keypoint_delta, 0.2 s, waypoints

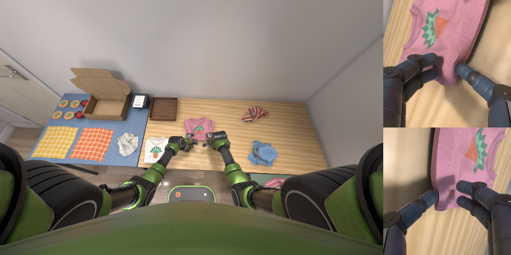R 129 981 410, -20 76 62, -24 -65 72, 24, tips 0 -21 146, 12 20 147, -12 20 147. L 3 981 409, 33 64 69, 24 65 -72, 25, tips 0 21 145, 12 -20 147, -12 -20 147. Base. Head 0 63. Camera 1024, 0 89 45, 100 0 0

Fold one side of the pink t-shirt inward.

R500486484500497502501503495t500500500i500500500m500500500 L500486484500501498500501498t500500500i500500500m500500500 B500500500
